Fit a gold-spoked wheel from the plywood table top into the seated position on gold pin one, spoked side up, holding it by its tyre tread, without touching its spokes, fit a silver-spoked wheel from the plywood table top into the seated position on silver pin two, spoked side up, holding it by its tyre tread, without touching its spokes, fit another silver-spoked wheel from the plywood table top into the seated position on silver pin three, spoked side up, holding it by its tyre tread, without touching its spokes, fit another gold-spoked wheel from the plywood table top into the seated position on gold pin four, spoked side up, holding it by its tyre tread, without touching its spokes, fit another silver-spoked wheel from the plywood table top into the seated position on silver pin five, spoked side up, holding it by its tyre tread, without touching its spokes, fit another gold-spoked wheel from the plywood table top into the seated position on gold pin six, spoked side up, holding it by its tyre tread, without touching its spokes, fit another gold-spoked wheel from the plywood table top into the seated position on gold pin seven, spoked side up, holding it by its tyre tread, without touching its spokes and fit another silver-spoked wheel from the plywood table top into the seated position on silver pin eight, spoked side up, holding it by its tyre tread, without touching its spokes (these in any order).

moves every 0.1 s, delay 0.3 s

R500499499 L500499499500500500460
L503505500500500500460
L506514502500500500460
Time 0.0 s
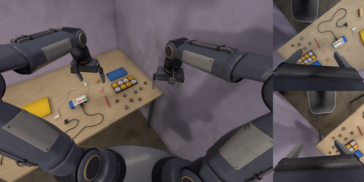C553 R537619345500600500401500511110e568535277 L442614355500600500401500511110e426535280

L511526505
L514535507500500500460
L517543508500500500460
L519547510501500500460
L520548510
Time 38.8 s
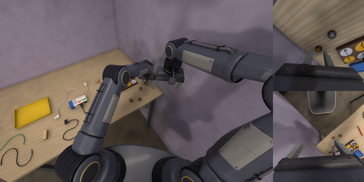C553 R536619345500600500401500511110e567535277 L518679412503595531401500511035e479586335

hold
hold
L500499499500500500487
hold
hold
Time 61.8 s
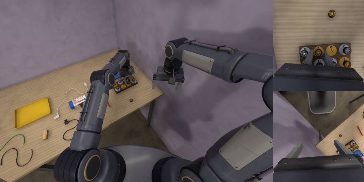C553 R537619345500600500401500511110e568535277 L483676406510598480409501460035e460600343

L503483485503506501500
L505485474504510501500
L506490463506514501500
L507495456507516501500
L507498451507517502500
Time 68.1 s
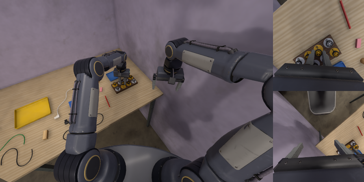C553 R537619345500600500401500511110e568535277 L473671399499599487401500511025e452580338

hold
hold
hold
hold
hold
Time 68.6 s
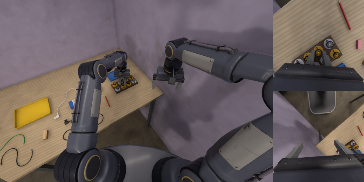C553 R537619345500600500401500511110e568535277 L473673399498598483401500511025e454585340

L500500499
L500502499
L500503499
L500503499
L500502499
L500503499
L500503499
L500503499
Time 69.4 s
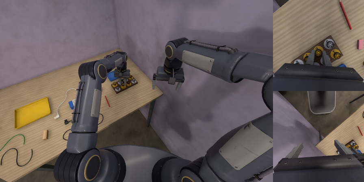C553 R537619345500600500401500511110e568535277 L473675399498598483401500511025e454586340

L500502499
hold
hold
L500500499500500500510
hold
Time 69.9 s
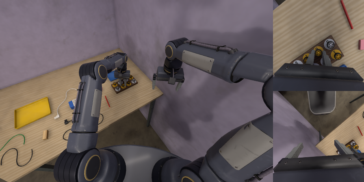C553 R537619345500600500401500511110e568535277 L473676399498598483401500511025e454587340

hold
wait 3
L500493499
L500484499
L499471496
L499461491
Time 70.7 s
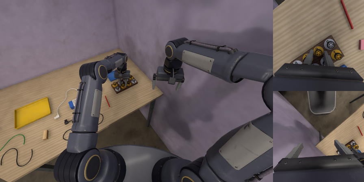C553 R537619345500600500401500511110e568535277 L473677399498598483401500511035e454587340

L499454485
L498455480
L497459479
L498469482
L499479488
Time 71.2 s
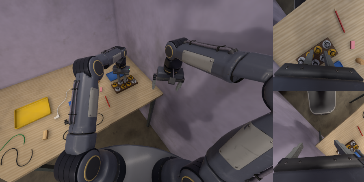C553 R537619345500600500401500511110e568535277 L473662396498599483401500511035e452576336

hold
hold
hold
hold
hold
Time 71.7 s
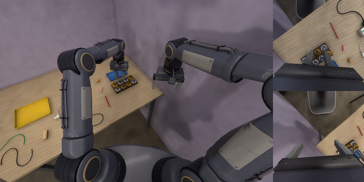C553 R537619345500600500401500511110e568535277 L472648389498599483401500511035e449564329

hold
L500499499
hold
hold
hold
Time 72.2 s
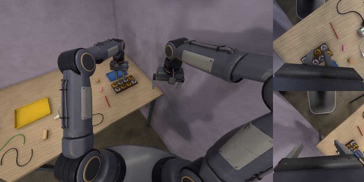C553 R537619345500600500401500511110e568535277 L472648389498598483401500511035e449564329

hold
hold
hold
hold
hold
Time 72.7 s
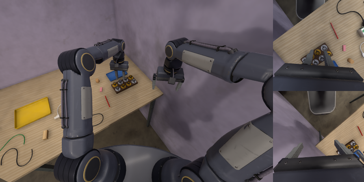C553 R537619345500600500401500511110e568535277 L472648389498598483401500511035e449564329

done
